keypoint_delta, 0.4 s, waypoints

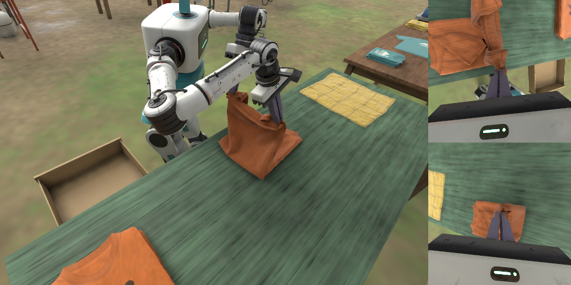R 241 480 606, 39 91 9, -66 35 -67, 5. L 97 478 772, -14 95 -28, -71 -29 -64, 3. Base. Camera 1544, 3 71 71, 100 -4 0

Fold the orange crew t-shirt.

R497500498504498502498501496 L498500499503501503497499497 B500500500
